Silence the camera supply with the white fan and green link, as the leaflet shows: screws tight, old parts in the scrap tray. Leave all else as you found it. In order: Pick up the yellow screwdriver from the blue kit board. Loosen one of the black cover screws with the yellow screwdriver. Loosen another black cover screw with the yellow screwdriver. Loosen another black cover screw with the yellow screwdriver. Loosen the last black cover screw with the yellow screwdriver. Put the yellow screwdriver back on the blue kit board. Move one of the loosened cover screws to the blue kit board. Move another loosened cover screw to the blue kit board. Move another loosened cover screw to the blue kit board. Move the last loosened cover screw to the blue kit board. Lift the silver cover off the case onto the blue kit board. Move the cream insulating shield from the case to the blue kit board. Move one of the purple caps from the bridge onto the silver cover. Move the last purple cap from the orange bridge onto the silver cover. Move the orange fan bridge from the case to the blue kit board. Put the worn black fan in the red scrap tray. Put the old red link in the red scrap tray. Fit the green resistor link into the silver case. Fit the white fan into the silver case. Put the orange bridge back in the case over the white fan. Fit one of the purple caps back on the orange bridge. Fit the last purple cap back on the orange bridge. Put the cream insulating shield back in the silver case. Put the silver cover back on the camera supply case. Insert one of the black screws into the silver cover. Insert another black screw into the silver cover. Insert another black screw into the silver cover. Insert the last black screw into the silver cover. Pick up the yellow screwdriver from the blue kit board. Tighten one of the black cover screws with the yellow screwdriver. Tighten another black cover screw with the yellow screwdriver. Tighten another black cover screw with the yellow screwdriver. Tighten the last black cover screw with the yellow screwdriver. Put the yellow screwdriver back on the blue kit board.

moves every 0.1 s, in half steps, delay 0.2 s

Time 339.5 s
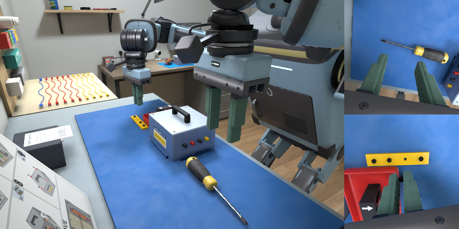C524 R469571439500600499432500574007e486514513 L520546333500600500451500587040e593508312

R533476485500412500500
R535478486500408500500e500492488
R537480484502406498500e500488486
R537480484500404498500e499494484
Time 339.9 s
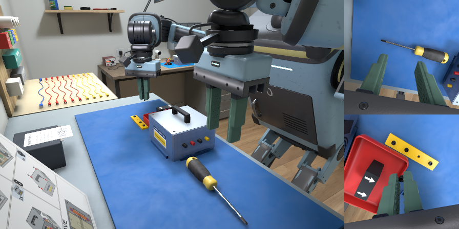C524 R476566435499600499403499523007e486513512 L520546333500600500451500587040e593508312

R535482484500404500500e498496486
R535484484500406500500
R537486484500406500500
R537486484500404500500
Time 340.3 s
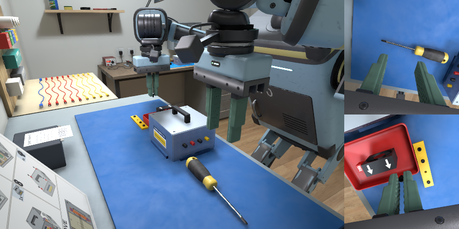C524 R484561432499600500412499452007e486512509 L520546333500600500451500587040e593509313

R537488484500404500500e498498477
R535490484500406498500e498498477
R535492484500406498500e498500477
R537494484500404500500
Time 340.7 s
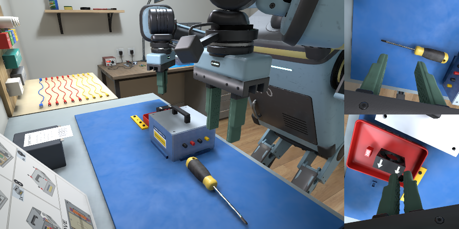C524 R492558428499600500467499406007e485512504 L520546333500600500451500587040e593508313

R535494484500404500500
R535496484500408500500
R533500485500414500500e498504475
R529502487500422500500e499500480
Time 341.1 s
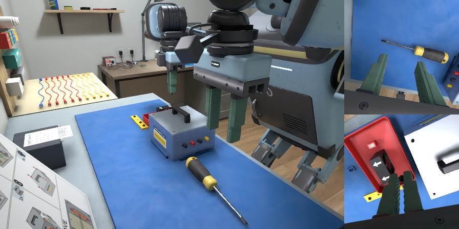C524 R500557425500600500538500408007e485513499 L520546333500600500451500587040e593509312

R524504488500434500500
R522510491500444500500
R517516493500454500500
R513522494500466500500
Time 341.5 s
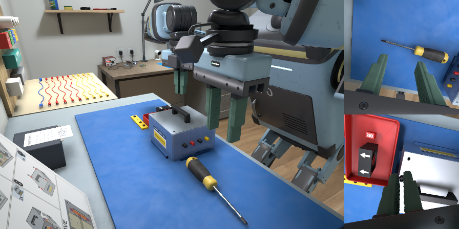C524 R507557421499600500583500445007e484514494 L520546333500600500451500587040e593508313

R509526497500480500500
R502528498
R500518500
R500506500
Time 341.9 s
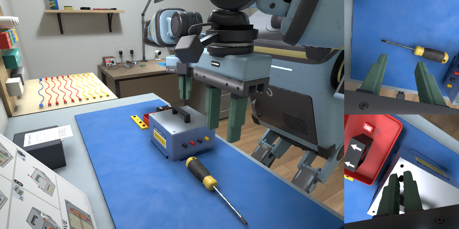C524 R510562420499600500595501469007e483518492 L520546333500600500451500587040e593508313

hold
hold
R503506505
R507512509
R505516507
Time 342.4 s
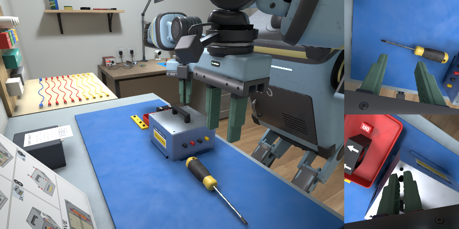C524 R510564420499600500595500469007e483519492 L520546333500600500451500587040e593508313

R502516502
R500510500
R500504500
hold
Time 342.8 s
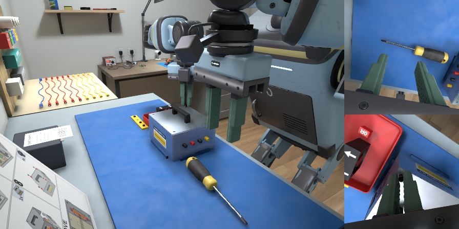C524 R511567421499600500595500469007e483521493 L520546333500600500451500587040e593508313

hold
R500500500500548500500e501488504
R500502500500598500500
R500500500500614500500
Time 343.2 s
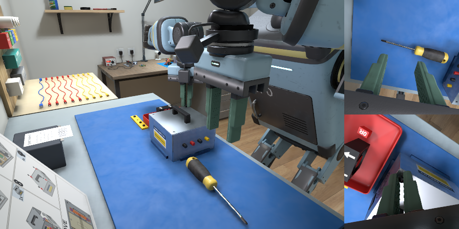C524 R511568421499600500594500465007e483521493 L520546333500600500451500587040e593508312

R500498500500616500500e504480503
R500498500500616500500
R498498502500616500500
R498498502500618500500e506478503
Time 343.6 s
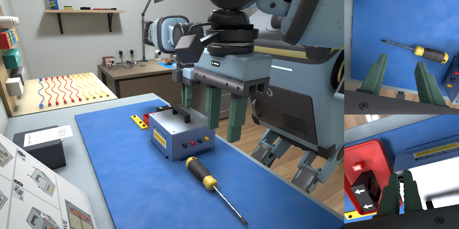C524 R511568421500600500534500406007e483517493 L520546333500600500451500587040e593508312

R498498502500618500500
R500498502500616502500
R499498504500616502500e505478505
R499498504500616500500
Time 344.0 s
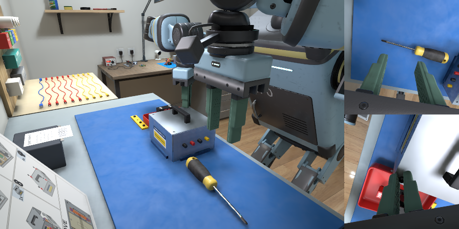C524 R511568421500600500448500415007e484514493 L520546333500600500451500587040e593509312

R499498504500616500500
R501498504502616500500e506478501
R501498504502616500500
R501498504500616498500e510472502
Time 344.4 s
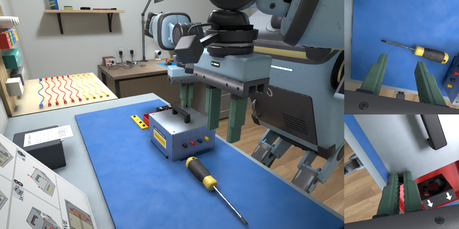C524 R511568421499600499401499486007e485510494 L520546333500600500451500587040e593509312

R503498505500616498500
R503500505502616500500
R503500505502616498500
R503500505500616498500e512472500
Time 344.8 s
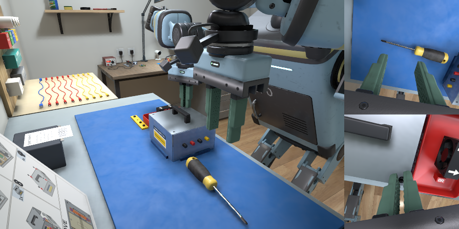C524 R510568421499600499427500568007e487505494 L520546333500600500451500587040e593508312

R504500503500616498500
R504500503502616498500
R504498503502608498500
R504496503500568500500
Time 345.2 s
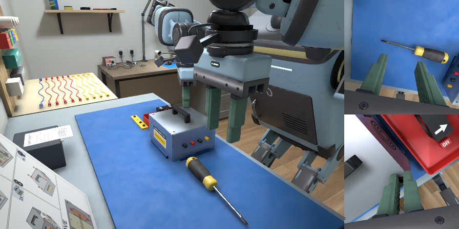C524 R510568421499600499507501600007e489499494 L520546333500600500451500587040e593509313

R504492501500524500500
hold
hold
hold
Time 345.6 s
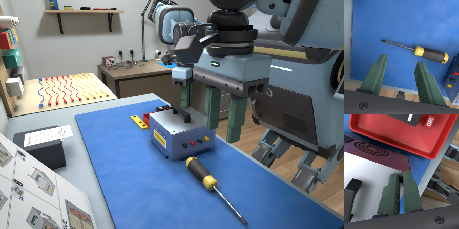C524 R510568421499600500547501588007e491497494 L520546333500600500451500587040e593509313

R502492502500500500511
hold
hold
R500500500
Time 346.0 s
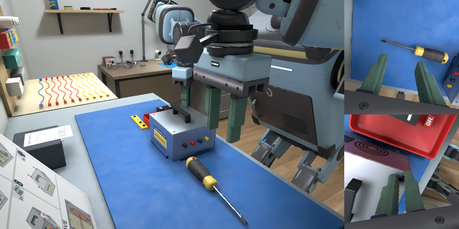C524 R511567421499600500547501588017e491496494 L520546333500600500451500587040e593508313

R500494498e504492501
R500482500e506488501
R494468501500494500500e501498508
R481458503500484500500e493514515
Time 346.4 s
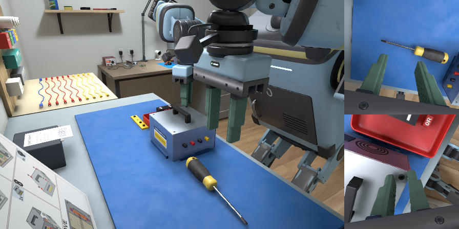C524 R511566421499600500547501588018e491495494 L520546333500600500451500587040e593509313

R463466506500474500500e491520519
R444482507500462500500
R436500507500452500500
R432512509500448500500
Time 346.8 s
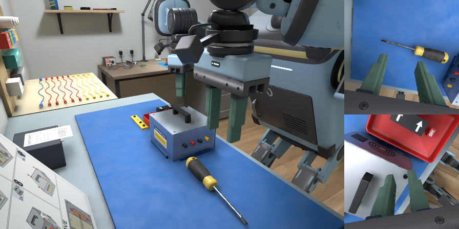C524 R505558422499600499533501595018e490497497 L520546333500600500451500587040e593508312

R430522508502446500500
R428530508502446500500
R430536508500446500500
R432542509498448500500
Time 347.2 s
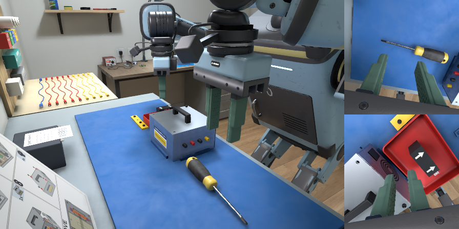C524 R490561424500600500493500600018e488504501 L520546333500600500451500587040e593508312

R442552508500456502500
R457560505500466502500e493526503
R473554502500478500500
R488540500500490500500
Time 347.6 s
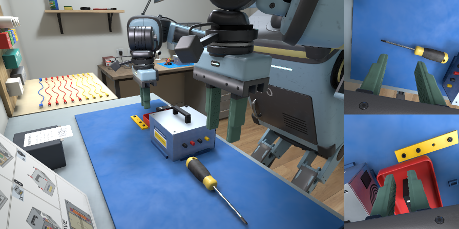C524 R476572426500600500459500591018e485512502 L520546333500600500451500587040e593508312

R498524500
R502510500
hold
hold
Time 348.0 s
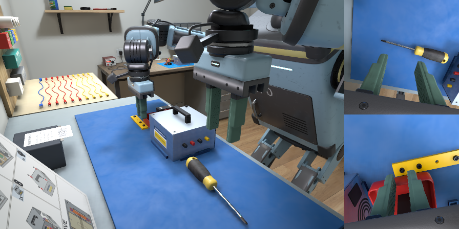C524 R473579426500600500452500588018e484516502 L520546333500600500451500587040e593508312

hold
R500508500
R500516500
R502528502
R504534503
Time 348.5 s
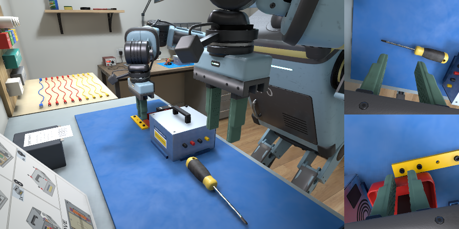C524 R473581426500600500452500588018e484517502 L520546333500600500451500587040e593508312

R502530500
R500522500
hold
hold
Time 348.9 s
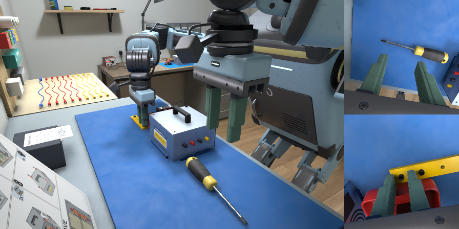C524 R474587427500600500452500588018e483520502 L520546333500600500451500587040e593508313

R500500500
hold
R500500500500500500481
hold
hold
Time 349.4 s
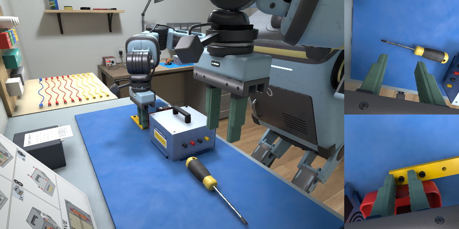C524 R474588427500600500452500588018e483520502 L520546333500600500451500587040e593508312

hold
R500498500
R500488500
R500474500
R502452500500498500500
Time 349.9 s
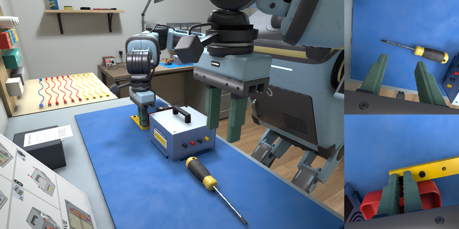C524 R474588427500600500452500588007e483520502 L520546333500600500451500587040e593508312

R502438498500494500500
R507442493500482500500
R516454490500468500500
R520462487500454500500e504478487
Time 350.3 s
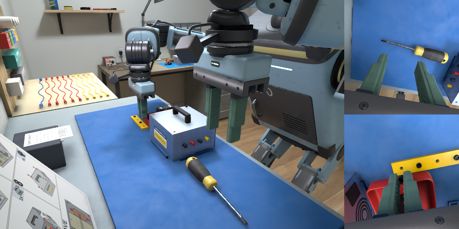C524 R474578427499600499450500587007e484517503 L520546333500600500451500587040e593508312

R525466484500444500500
R532470479500434500500
R535470475500424500500
R537472476500416500500
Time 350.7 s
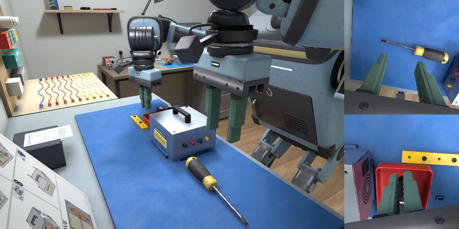C524 R478569424499600499425500566007e485512500 L520546333500600500451500587040e593509312

R541474474500412500500
R541476472500410500500e503488468
R541478472500410500500
R541480474500410500500
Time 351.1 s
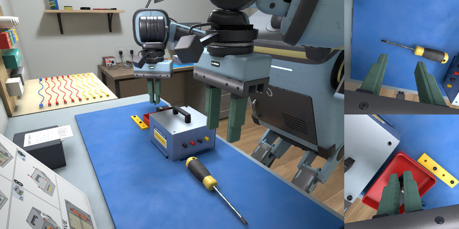C524 R487563418499600499400499509007e485511495 L520546333500600500451500587040e593508313

R541482474500408498500
R541484472500408498500
R539486472500410500500e504500464
R539488472500410500500e506496465
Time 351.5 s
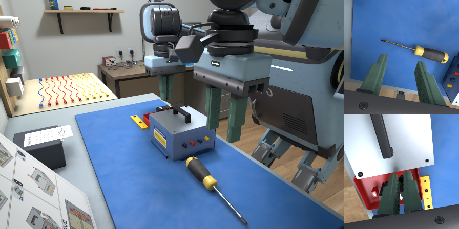C524 R496558412500600499418499443007e485510488 L520546333500600500451500587040e593508313

R541488472500410500500
R541490474500408500500
R541492474500408500500
R541494472500410500500
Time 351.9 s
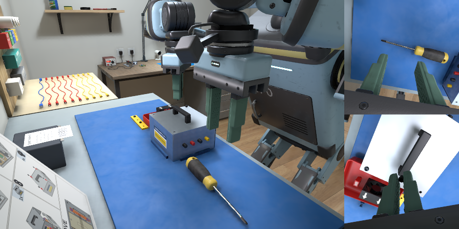C524 R505555406500600500473500404007e486510480 L520546333500600500451500587040e593509313

R541496472500410500500e509506461
R541498472500410500500e510502463
R539502474500414500500
R536506478500420500500
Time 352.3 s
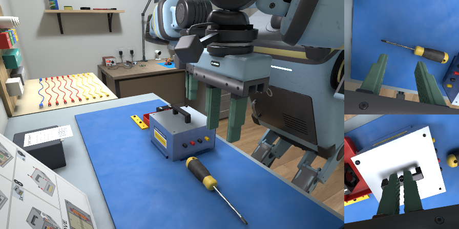C524 R514554400499600500542500409007e488512471 L520546333500600500451500587040e593508313

R532508479500428500500
R527512482500438500500
R523516484498448500500
R518524489498460500500
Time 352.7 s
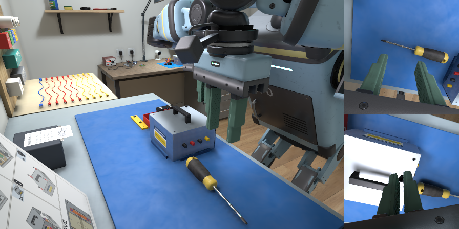C524 R522555395499600500586501450007e490515463 L520546333500600500451500587040e593508313

R513532492500470500500
R507534495500484500500
R502528498
R500516500500498500500
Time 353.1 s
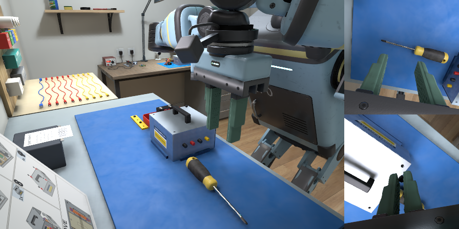C524 R526560392499600499598501480007e491519459 L520546333500600500451500587040e593508313

hold
hold
hold
R501506504
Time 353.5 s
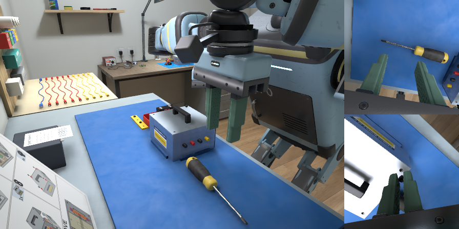C524 R526564392499600499599501483007e491521459 L520546333500600500451500587040e593508313

R503514509
R503518507
R502516502e497500506
R500510500e500498502
hold
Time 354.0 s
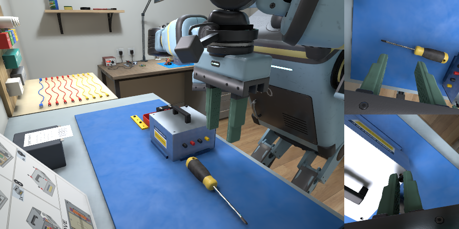C524 R527567393499600499599501483007e490523460 L520546333500600500451500587040e593508312

hold
hold
R498504500500550500500
R500502500500598500500
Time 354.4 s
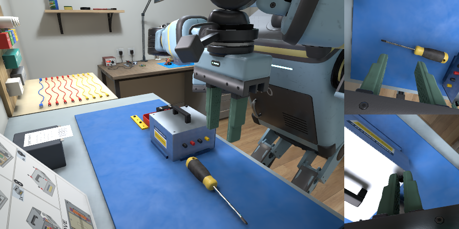C524 R527567393499600499599501483007e490522460 L520546333500600500451500587040e593508312

R500502500500614498500
R500498500500606498500e502482502 Le500502500
R500494500500566500500
R500492500
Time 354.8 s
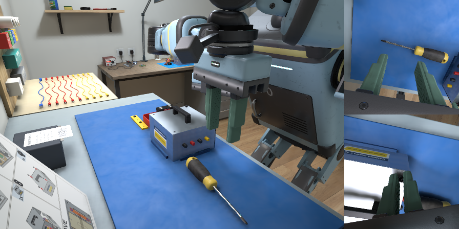C524 R527567393499600499573500432007e490521460 L520546333500600500451500587040e593508312

hold
R500498500500500500500
hold
R500500500
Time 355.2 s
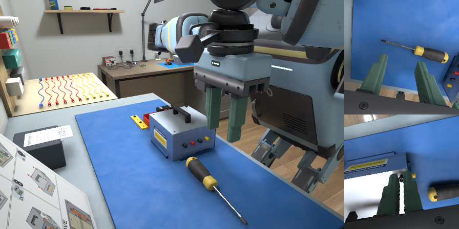C524 R527566393499600499550500413007e490518460 L520546333500600500451500587040e593508312

hold
R500496500
R500492500500492500500
R500492500500452500500
R500498500500408500500
R500500500500390500500
